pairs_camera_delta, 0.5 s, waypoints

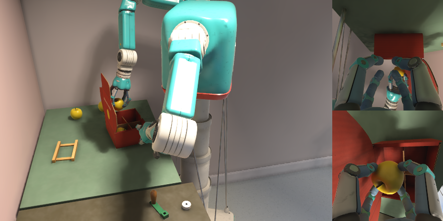R -220 -37 1336, -25 90 37, 87 37 -32, 51, tips 0 -32 123, 33 0 123, 0 32 123, -32 0 123. L -85 92 1188, -30 10 95, -52 82 -25, 25, tips 0 20 123, 19 0 123, 0 -19 123, -20 0 123. Base. Camera 733, 0 -89 -46

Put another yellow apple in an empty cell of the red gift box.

R: position x=+2 y=+3 z=-5 rotation rx=+0.4 ry=-3.5 rz=-2.7 grip=-15 thumb thumb_x=+0 thumb_y=+16 thumb_z=-5 index index_x=-24 index_y=+0 index_z=-9 middle middle_x=+0 middle_y=-23 middle_z=-9 ring ring_x=+23 ring_y=+0 ring_z=-9 | L: position x=-1 y=-2 z=+1 grip=+1 thumb thumb_x=+0 thumb_y=+0 thumb_z=+0 index index_x=+0 index_y=+0 index_z=+0 middle middle_x=+0 middle_y=-1 middle_z=+0 ring ring_x=+0 ring_y=+0 ring_z=+0 | base forward=+0 left=+0 turn_left=+0.0
